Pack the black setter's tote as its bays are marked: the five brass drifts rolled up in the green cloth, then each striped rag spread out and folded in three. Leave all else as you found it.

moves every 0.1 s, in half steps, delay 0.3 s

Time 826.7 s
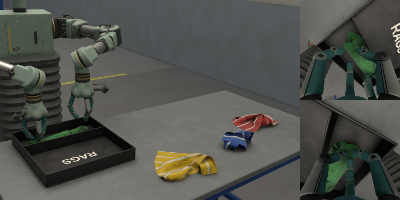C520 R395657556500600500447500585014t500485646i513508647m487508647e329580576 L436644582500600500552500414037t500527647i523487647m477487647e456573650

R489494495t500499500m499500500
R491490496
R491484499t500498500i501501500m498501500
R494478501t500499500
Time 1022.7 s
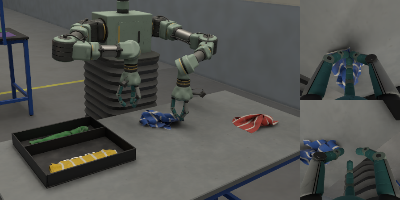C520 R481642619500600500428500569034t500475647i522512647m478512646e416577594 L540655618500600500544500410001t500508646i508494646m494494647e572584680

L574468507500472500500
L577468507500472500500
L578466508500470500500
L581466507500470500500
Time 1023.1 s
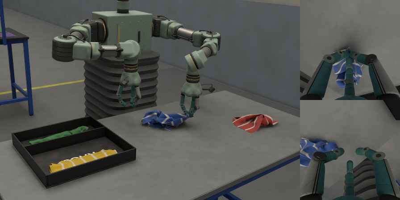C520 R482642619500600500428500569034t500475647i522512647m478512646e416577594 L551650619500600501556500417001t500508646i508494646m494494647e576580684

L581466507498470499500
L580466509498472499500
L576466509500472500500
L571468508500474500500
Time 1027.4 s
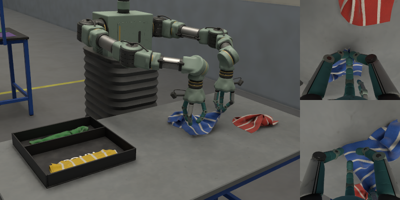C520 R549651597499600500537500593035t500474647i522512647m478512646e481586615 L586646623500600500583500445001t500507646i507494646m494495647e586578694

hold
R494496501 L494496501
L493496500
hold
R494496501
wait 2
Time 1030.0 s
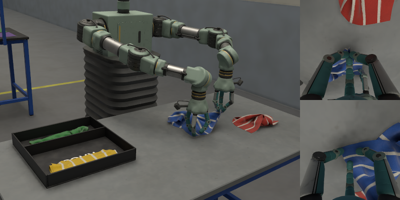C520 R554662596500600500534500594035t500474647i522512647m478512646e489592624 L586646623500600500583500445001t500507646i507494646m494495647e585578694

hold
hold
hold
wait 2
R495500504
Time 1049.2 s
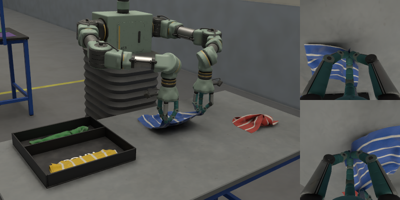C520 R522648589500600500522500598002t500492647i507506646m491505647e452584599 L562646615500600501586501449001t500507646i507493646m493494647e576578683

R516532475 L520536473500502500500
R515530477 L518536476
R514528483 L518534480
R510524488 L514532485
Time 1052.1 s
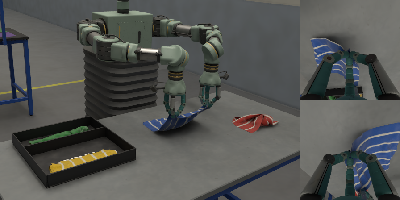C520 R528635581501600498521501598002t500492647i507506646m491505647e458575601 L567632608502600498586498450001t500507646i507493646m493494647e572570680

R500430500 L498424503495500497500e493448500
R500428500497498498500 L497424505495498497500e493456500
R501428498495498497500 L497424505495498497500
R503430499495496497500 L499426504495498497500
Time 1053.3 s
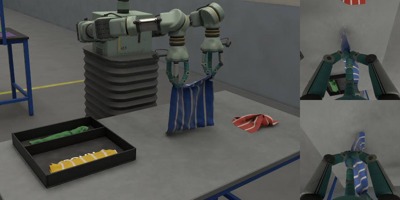C520 R529604579507599491518508598002t500492647i507506646m491505647e457557602 L567598607507599491587490452001t500507646i507493646m493494647e571550683

hold
hold
hold
hold
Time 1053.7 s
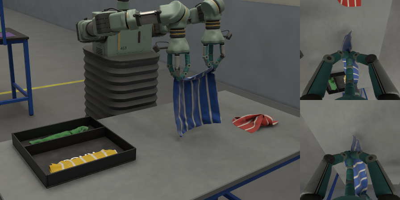C520 R530597578508599489517510598002t500492647i507506646m491505647e458552604 L568591606509599489587487453001t500507646i507493646m493494647e568545683

hold
hold
hold
hold
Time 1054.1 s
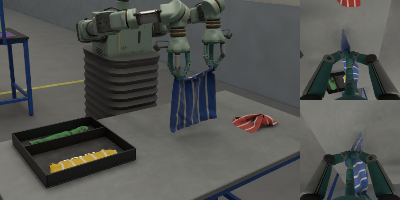C520 R530597578508599488517510598002t500492647i507506646m491505647e458552604 L568591606509599489587487453001t500507646i507493646m493494647e568545682

hold
L501498506
hold
hold
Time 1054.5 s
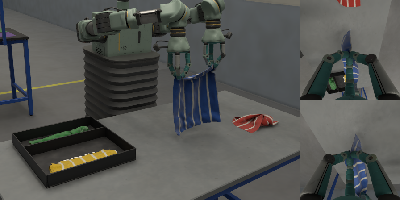C520 R530597578508599488517510598002t500492647i507506646m491505647e458552604 L568591606509599489587487453001t500507646i507493646m493494647e568545683

hold
hold
hold
hold
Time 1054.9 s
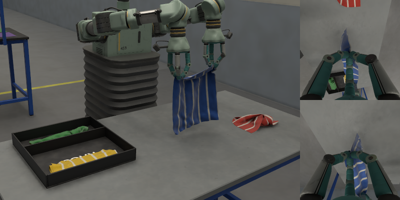C520 R530597578508599488517510598002t500492647i507506646m491505647e458552604 L568591606509599489587487453001t500507646i507493646m493494647e568545683

hold
hold
hold
hold
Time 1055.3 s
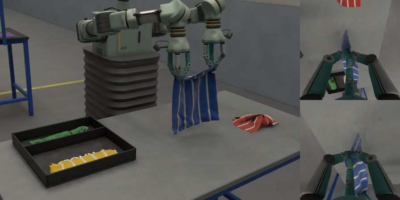C520 R530597578508599489517510598002t500492647i507506646m491505647e458552604 L568591606509599489587487453001t500507646i507493646m493494647e568545683

hold
hold
hold
hold
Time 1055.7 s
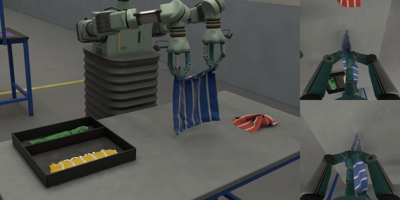C520 R530597578508599488517510598002t500492647i507506646m491505647e458552604 L568591606509599489587487453001t500507646i507493646m493494647e568545683

hold
hold
hold
hold
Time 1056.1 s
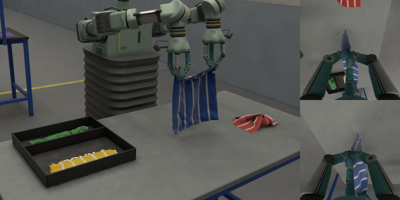C520 R530597578508599488517510598002t500492647i507506646m491505647e458552604 L568591606509599489587487453001t500507646i507493646m493494647e568545683

hold
hold
B493500500
B479500500
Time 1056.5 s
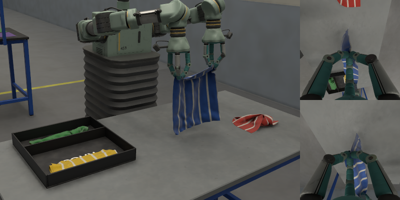C520 R530597578508599488517510598002t500492647i507506646m491505647e458552604 L568591606509599489587487453001t500507646i507493646m493494647e568545683

R495494508 B465499500
B461499500
B468500501
B484500500
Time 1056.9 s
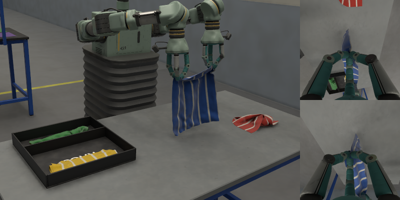C520 R528598581508599489517509598002t500492647i507506646m491505647e456552607 L566592609508599489587488453001t500507646i507493646m493494647e566545686

hold
hold
hold
hold
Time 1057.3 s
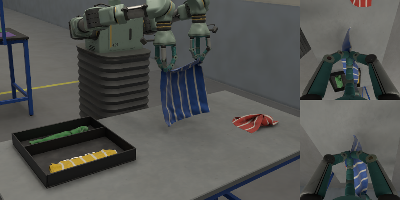C520 R518594595509599487517511598002t500492647i507506646m491505647e448551617 L556588623510599487587485453001t500507646i507493646m493494647e558545696

hold
hold
hold
hold
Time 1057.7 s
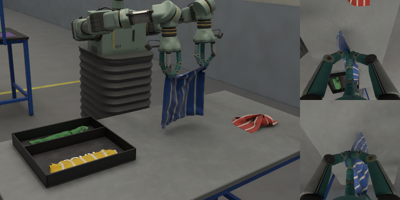C520 R522598589508599489517509598002t500492647i507506646m491505647e449552617 L560592617508599489587487453001t500507646i507493646m493494647e559545695

hold
hold
hold
hold
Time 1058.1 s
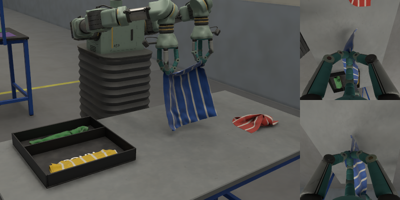C520 R520596591509599488517510598002t500492647i507506646m491505647e449552617 L558591620509599488587487453001t500507646i507493646m493494647e559545696

hold
hold
R499500502 L501500503
hold
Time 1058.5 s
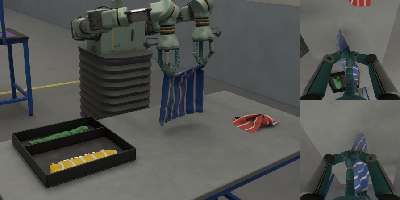C520 R521597591508599488517510598002t500492647i507506646m491505647e449552617 L559591619509599489587487453001t500507646i507493646m493494647e559545696

hold
R496498507 L496498507
R492496512 L491496513
R483494522502500501500 L485494523502500501500
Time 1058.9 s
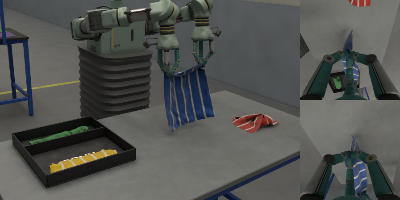C520 R521597591508599489517510598002t500492647i507506646m491505647e449552617 L559591619509599489587487453001t500507646i507493646m493494647e559545696

R475494534503500502500 L475494534503498502500
R465494546505500503500 L465496546505498503500
R458496557505500503500 L458496557505498503500
R454494563505500503500 L454494563506498506500
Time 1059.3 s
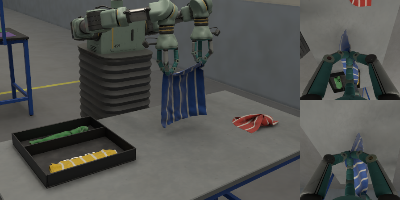C520 R519597593508599489517510598002t500492647i507506646m491505647e447552616 L557591621509599489587487453001t500507646i507493646m493494647e560545697

R452494567506498506500 L452494567506498506500
R452494567506498506500 L454494568507498504500
R452494567507498504500 L454494568507498504500
R453494565507500504500 L453494565507500504500
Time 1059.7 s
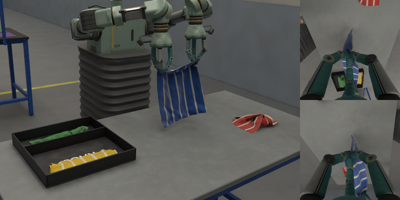C520 R512596603506599492517507598002t500492647i507506646m491505647e439551614 L550590631506600492588491454001t500507646i507493646m493494647e565543703

R451494564507500504500 L452494567507500504500
R452494567507500504500 L452494567507500504500
R452494567507500504500 L452494567506498506500
R452494567506500506500 L453494565506498506500
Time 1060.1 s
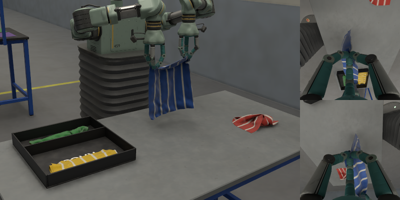C520 R505596612504600495516505599002t500492647i507506646m491505647e435551612 L543590640504600495589494454001t500507646i507493646m493494647e568543706

R451494564506500506500 L455494566507498504500
R454494563507498504500 L456494564507498504500
R455494562507498504500 L455494562507498504500
R456496560507498504500 L456496560507498504500
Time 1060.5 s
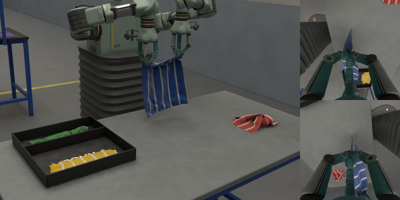C520 R498595622501600498516502599002t500492647i507506646m491505647e430551611 L536589650501600498589498455001t500507646i507493646m493494647e571542710

R456496560506500506500 L456496560507498504500
R456496560506500506500 L459496559507498504500
R457494558507500504500e493516496 L459494559506498506500e507516500
R458494557507500504500 L460494558
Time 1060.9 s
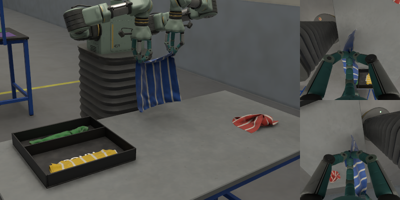C520 R490594632499600501515499599002t500492647i507506646m491505647e426551611 L528589660499600501590501456001t500507646i507493646m493494647e573543712

R458496557507500504500 L458496557507500504500
R460498555507498504500 L460496555507500504500
R461498553507498504500 L461498553508498505500
R462500551508498505500 L463500553508498505500
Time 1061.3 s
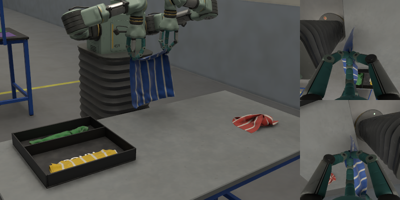C520 R484594641497600505516496599002t500492647i507506646m491505647e425553610 L522588669497600504590505456001t500507646i507493646m493495647e574544713

R466504549507498507500 L466504549508496505500
R468506546509496508500 L468506546510496507500
R470506543510496507500 L470506543510496507500
R471506541510496507500 L471506541510498507500
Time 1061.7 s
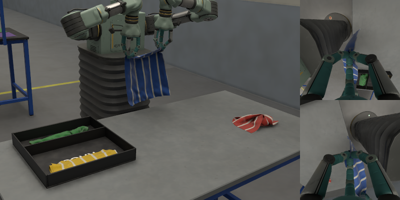C520 R477594650494599508515493599002t500492647i507506646m491505647e424555609 L515589678494599508590509457001t500507646i507494646m493495647e574546712

R472508539510498507500 L472508539510498507500
R475516534508498505500 L474514536508498505500
R480524530 L479524529
R487532520503498502500 L487532520
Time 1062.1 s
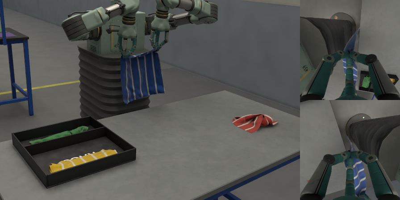C520 R473595656490599513513488598002t500492647i507506646m491505647e425558609 L511590684490599513590514460001t500507646i507494646m493495647e574549711

R492538512 L492538512
R496540507 L497540508
R498542503 L498542503502500501500
R499540502 L499542502
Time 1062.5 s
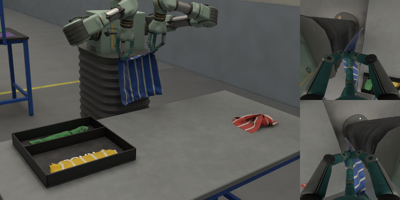C520 R470600661488598516513485598002t500492647i507506646m491505647e426563608 L507594688488598516590517461001t500507646i507494646m493495647e574554709

R499540502 L499540502
R499538502 L499538504
R498536503 L499534504
R499528504 L499528504
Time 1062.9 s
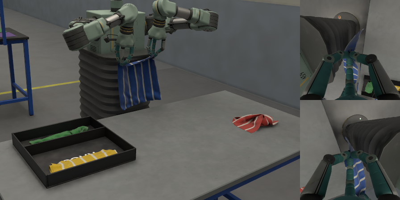C520 R469607661488598517513485598002t500492647i507506646m491505647e426568608 L507601689488598517590518461001t500507646i507494646m493495647e575559708

R499520504 L499520502
L499512502
R499504502
hold
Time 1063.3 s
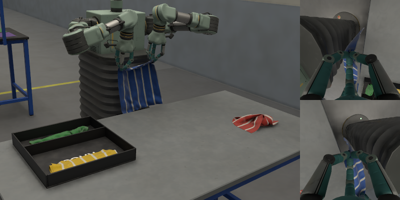C520 R469613661488598517513485598002t500492647i507506646m491505647e425573608 L507607689488598517590518461001t500507646i507494646m493495647e576564708

hold
hold
hold
hold
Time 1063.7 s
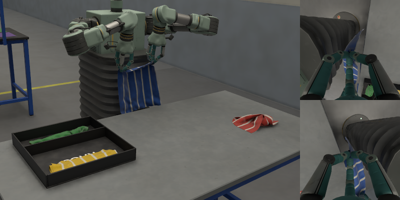C520 R469614661488598517513485598002t500492647i507506646m491505647e425574607 L507608689488598517590518461001t500507646i507494646m493495647e576565708

hold
hold
R500500500 L502500501
R504504498 L504504498498500499500
R507512493498500499500 L507512493
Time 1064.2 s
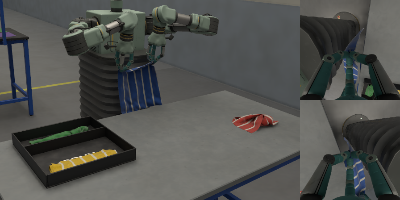C520 R469614661488598517513485598002t500492647i507506646m491505647e425574607 L507608689488598517590518461001t500507646i507494646m493495647e576565708

R511520486 L511520486497498498500
R515528481497500498500 L516528479497498498500
R518532476 L518532476495500497500
R520532473495502497500 L520532473495500497500
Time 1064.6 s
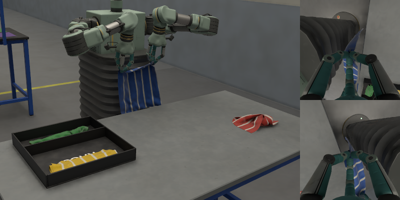C520 R470615660488598516513485598002t500492647i507506646m491505647e425574607 L508610688488598516590517461001t500507646i507494646m493495647e576565708

R522530469493502496500 L524530470493502496500
R523526468493502496500 L526528467493502496500
R525522466493502496500 L526526467493502496500
R525520466492502495500 L527524465493502496500
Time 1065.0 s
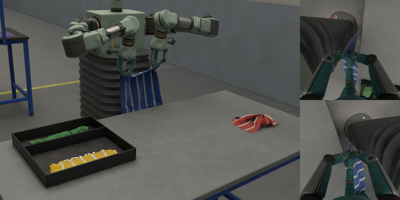C520 R473620656489598515513486598002t500492647i507506646m491505647e424576607 L511614684489598514591515461001t500507646i507494646m493495647e577567709

R525520466492502495500 L527522465492502495500
R526520467492502495500 L527520463492502495500
R526520467492502495500 L527520465492502495500
R526520467492502495500 L527522465492502495500
